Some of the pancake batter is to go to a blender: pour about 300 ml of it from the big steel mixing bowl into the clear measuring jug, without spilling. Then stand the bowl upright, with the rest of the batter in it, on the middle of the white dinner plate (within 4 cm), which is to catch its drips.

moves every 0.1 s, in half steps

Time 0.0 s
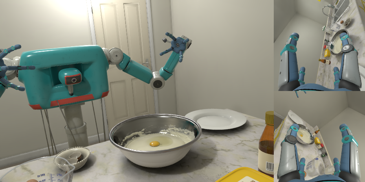C513 R398510431599507490491490401126t500427623i572500623m500572623r428500623e314568458 L546508513456507410418539543126t500573623i573500623m500427623r427500623e528560582

R499498501 L499498501t500499500i499500500m500501500r501500500
L499500499501498501500t500491500i491500500m500509500r509500500
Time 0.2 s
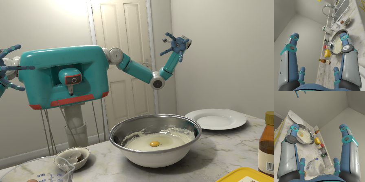C513 R398510431599507490491490401126t500427623i572500623m500572623r428500623e314568458 L546508513456507410418539543126t500572623i572500623m500428623r428500623e528560582

L497502494503498503500t500488500i488500500m500512500r512500500
L495504486506494506500t500489500i489500500m500511500r511500500
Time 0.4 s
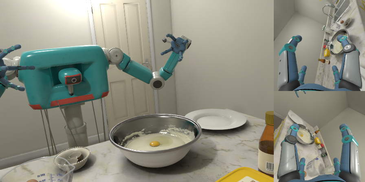C513 R398510431599507490491490401126t500427623i572500623m500572623r428500623e314568458 L546509512457508410417537542113t500563623i563500624m500437624r437500624e528560582

L492508477507490510500t500492500i489500500m500511500r511500500
L488514470511488514500t500494500i489500500m500511500r511500500
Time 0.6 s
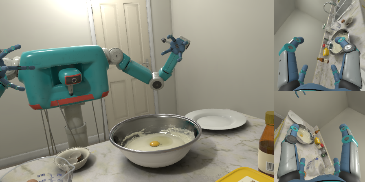C513 R398510431599507490491490401126t500427623i572500623m500572623r428500623e314568458 L545510509461509408414532540103t500559624i558500624m500442624r442500624e527561582

L487520463514484517500t500495500i489500500m500511500r511500500
L484524457516482520500t500495500i489500500m500511500r511500500
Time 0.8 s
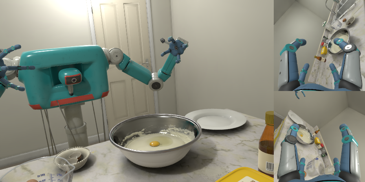C513 R398510431599507490491490401126t500427623i572500623m500572623r428500623e314568458 L543513505466512407410523536093t500555624i551500623m500449623r449500623e526562583

L481528454518480522500t500494500i489500500m500511500r511500500
L481530454519478523500t500492500i489500500m500511500r511500500
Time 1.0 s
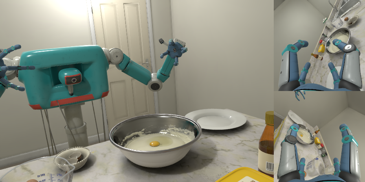C513 R398510431599507490491490401126t500427623i572500623m500572623r428500623e314568458 L541516499472515405406513530083t500552624i545500624m500455624r455500624e525563584

L481532454519478523500t500492500i488500500m500512500r512500500
L480532458519480523500t500491500i495500500m500505500r505500500
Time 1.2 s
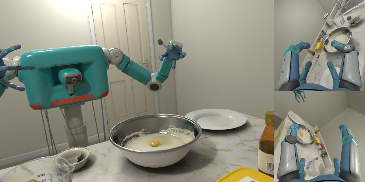C513 R398510431599507490491490401126t500427623i572500623m500572623r428500623e314568458 L540520494478520405403503523072t500547624i539500624m500461624r461500624e525563585

L478534460519480523500t500492500i495500500m500505500r505500500
L477536461521478522500t500489500
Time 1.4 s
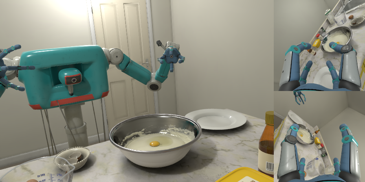C513 R398510431599507490491490401126t500427623i572500623m500572623r428500623e314568458 L537524490483525405401493516065t500541624i537500624m500463624r463500624e525563586

L476538463521478522500t500492498i485500496m500515496r515500496
L475538465519478523500t500497500i498500500m500502500r502500500
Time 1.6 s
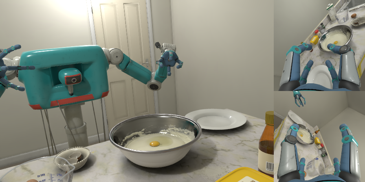C513 R398510431599507490491490401126t500427623i572500623m500572623r428500623e314568458 L536528487487530405401486509057t500536623i534500623m500466623r466500623e525562586

L474538467516478523500t500493499i491500498m500509498r509500498e502504484
L473538468519478523500t500499500i505500501m500495501r495500501e502506479
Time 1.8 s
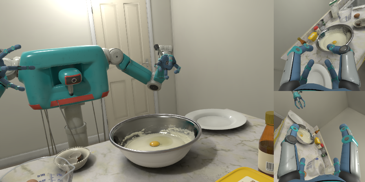C513 R398510431599507490491490401126t500427623i572500623m500572623r428500623e314568458 L532533482493536407403476498049t500533623i529500622m500471622r471500622e525562585

L471538470519480523500
L468538472519480523500
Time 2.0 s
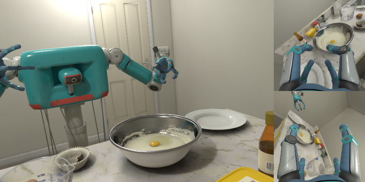C513 R398510431599507490491490401126t500427623i572500623m500572623r428500623e314568458 L529538479497542410406468488053t500534623i532500623m500468623r468500623e526563582

L467542474519478523500
L467540474519478523500
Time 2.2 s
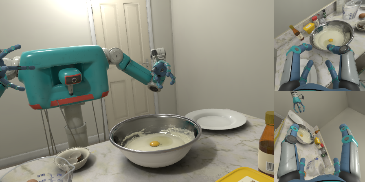C513 R398510431599507490491490401126t500427623i572500623m500572623r428500623e314568458 L526543476500548413410461478055t500534623i534500623m500466623r466500623e526563579

L468538472519480523500
L465540472519480523500
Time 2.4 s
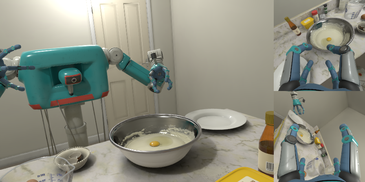C513 R398510431599507490491490401126t500427623i572500623m500572623r428500623e314568458 L522547473502555416416455469055t500534623i534500623m500466623r466500623e526564574

L461540476519478523500
L459532481518478522500e489516447
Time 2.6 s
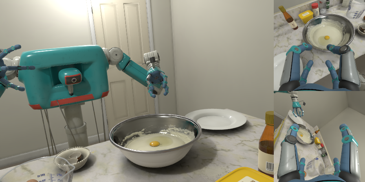C513 R398510431599507490491490401126t500427623i572500623m500572623r428500623e314568458 L518552471504561421423451459055t500534623i534500623m500466623r466500623e526565569

L457524483516480520500e487514446
L457520483512486516500e489512453
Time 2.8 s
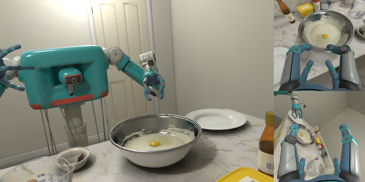C513 R398510431599507490491490401126t500427623i572500623m500572623r428500623e314568458 L515554469504564424429449453055t500534623i534500623m500466623r466500623e524567563

L458520479507494507500e485512464
L465516481503498503500
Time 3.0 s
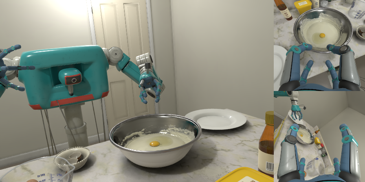C513 R398510431599507490491490401126t500427623i572500623m500572623r428500623e314568458 L509557466504567426432448449055t500534623i534500623m500466623r466500623e523568559

L475510485
L486506494
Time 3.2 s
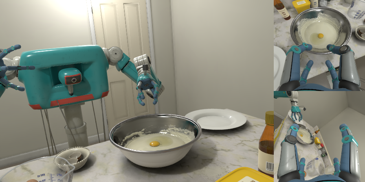C513 R398510431599507490491490401126t500427623i572500623m500572623r428500623e314568458 L507558465504567426432447449055t500534623i534500623m500466623r466500623e522569557

L493500498
hold
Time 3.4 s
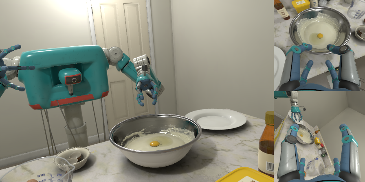C513 R398510431599507490491490401126t500427623i572500623m500572623r428500623e314568458 L507558465504567426432447449055t500534623i534500623m500466623r466500623e521569557

hold
hold
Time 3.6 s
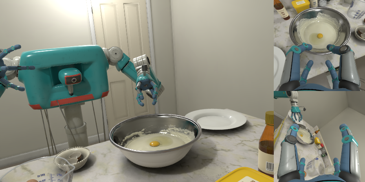C513 R398510431599507490491490401126t500427623i572500623m500572623r428500623e314568458 L507558465504567426432447449055t500534623i534500623m500466623r466500623e521569556

hold
hold
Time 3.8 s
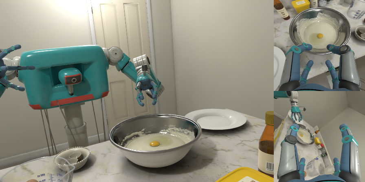C513 R398510431599507490491490401126t500427623i572500623m500572623r428500623e314568458 L507558465504567426432447449055t500534623i534500623m500466623r466500623e521569556

L501496504
hold
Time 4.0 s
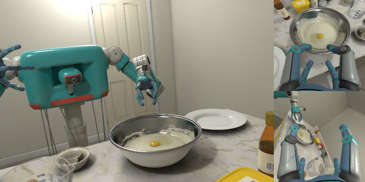C513 R398510431599507490491490401126t500427623i572500623m500572623r428500623e314568458 L507558465504567426432447449055t500534623i534500623m500466623r466500623e522569557

hold
hold
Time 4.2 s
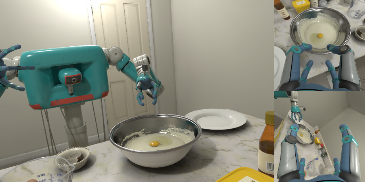C513 R398510431599507490491490401126t500427623i572500623m500572623r428500623e314568458 L507558465504567426432447449055t500534623i534500623m500466623r466500623e522569557

L499502499
L499510496
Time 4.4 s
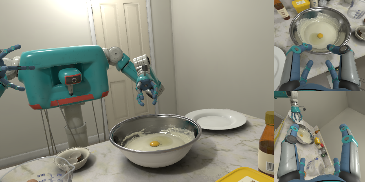C513 R398510431599507490491490401126t500427623i572500623m500572623r428500623e314568458 L507559465504567426432447449055t500534623i534500623m500466623r466500623e522569557

L497520491
L497528489
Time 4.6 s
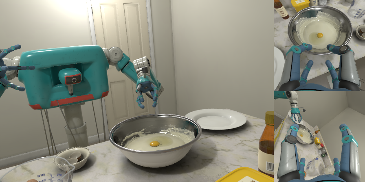C513 R398510431599507490491490401126t500427623i572500623m500572623r428500623e314568458 L507562464504567426432447449055t500534623i534500623m500466623r466500623e521570557

L498538483
L496544479t500497500i496500500m500504500r504500500
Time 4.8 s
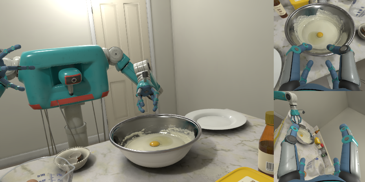C513 R398510431599507490491490401126t500427623i572500623m500572623r428500623e314568458 L507565462504567426432447449055t500534623i534500623m500466623r466500623e519571558

L496548476t500489500i489500500m500511500r511500500
L499548476i489500500m500511500r511500500
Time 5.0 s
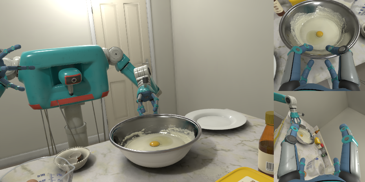C513 R398510431599507490491490401126t500427623i572500623m500572623r428500623e314568458 L506572459504567426432447449044t500528623i529500623m500471623r471500623e517573558

L501548475t500489500i488500500m500512500r512500500e479518498
L502546476t500497500i495500499m500505499r505500499e479518495
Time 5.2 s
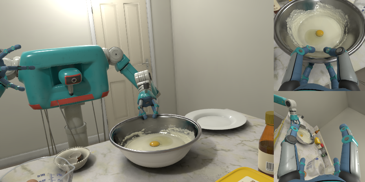C513 R398510431599507490491490401126t500427623i572500623m500572623r428500623e314568458 L507577456504567426432447449032t500522623i522500623m500478623r478500623e515575558

L501540480t500488495i482500492m500518492r518500492
L500532483t500498500i498500500m500502500r502500500
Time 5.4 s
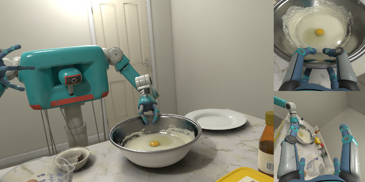C513 R398510431599507490491490401126t500427623i572500623m500572623r428500623e314568458 L507581453504567426432447449020t500518621i515500620m500485620r485500620e514577558

L499522490t500490495i485500493m500515493r515500493
L499512493t500489495i484500492m500516492r516500492
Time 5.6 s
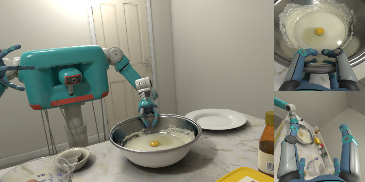C513 R398510431599507490491490401126t500427623i572500623m500572623r428500623e314568458 L507583453504567426432447449018t500517621i514500620m500486620r486500620e513577557

L500504497t500487493i481500489m500519489r519500489
Lt500491496
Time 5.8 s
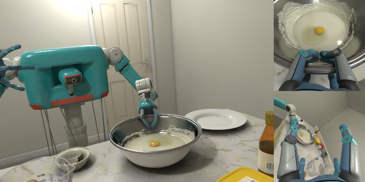C513 R398510431599507490491490401126t500427623i572500623m500572623r428500623e314568458 L507584452504567426432447449008t500511618i510500618m500490618r490500618e512577557

Lt500498499i493500496m500508496r508500496
Lt500496499i490500495m500510495r510500495
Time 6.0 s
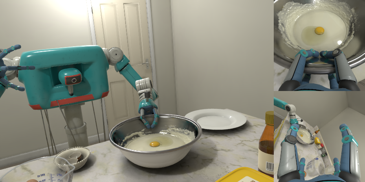C513 R398510431599507490491490401126t500427623i572500623m500572623r428500623e314568458 L507584452504567426432447449008t500511619i510500619m500490619r490500619e512577557

Lt500490494i482500488m500518488r518500488
Lt500489493i481500487m500519487r519500487
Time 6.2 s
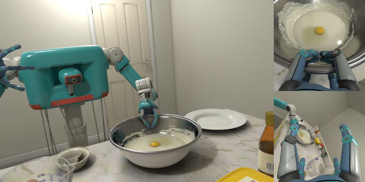C513 R398510431599507490491490401126t500427623i572500623m500572623r428500623e314568458 L507584452504567426432447449007t500511619i510500619m500490619r490500619e513577557

L499494501t500489493i480500486m500520486r520500486
L499488501t500490494i481500487m500519487r519500487
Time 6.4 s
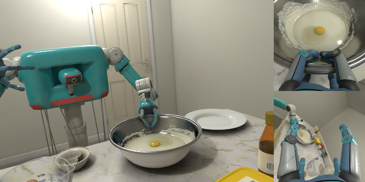C513 R398510431599507490491490401126t500427623i572500623m500572623r428500623e314568458 L507584452504568426432448448007t500510619i509500619m500490619r490500619e513577557

L499480501
R500496503 L500468500494500500500t500488492i478500484m500522484r522500484
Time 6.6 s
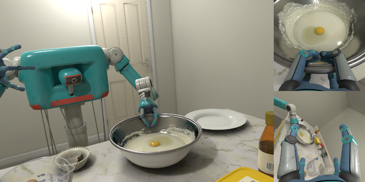C513 R398510431599507490491490401126t500427623i572500623m500572623r428500623e314568458 L507583452504568426432448448007t500511619i510500619m500490619r490500619e513577556

L499460501493500498500t500486491i477500482m500524482r524500482
L500456503493500498500t500485489i476500480m500524480r525500480
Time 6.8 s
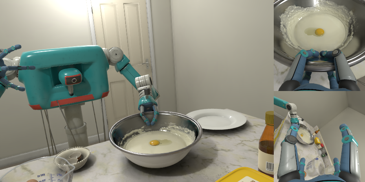C513 R399510431599507490491490401126t500427623i572500623m500572623r428500623e314568458 L507580452504568427432448448008t500511619i510500619m500490619r490500619e514576555

L499454501490500498500i475500480m500525480
L499454501486500500500t500484488i474500479m500526479r526500479
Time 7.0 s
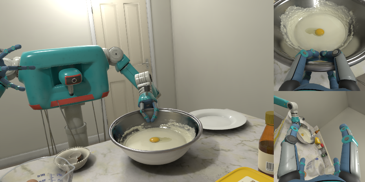C513 R399510431599507490491490401126t500427623i572500623m500572623r428500623e314568458 L507577452504569427432449447008t500511619i510500619m500490619r490500619e515575554

L498460504t500483487i474500477m500527477r527500477
L498470504i473500477m500528477
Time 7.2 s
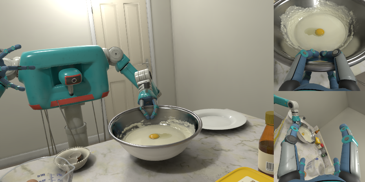C513 R399510431599507490491490401126t500427623i572500623m500572623r428500623e314568458 L507574452504568427432448448008t500511619i510500619m500490619r490500619e516574553

Li473500476m500528476r528500476
hold
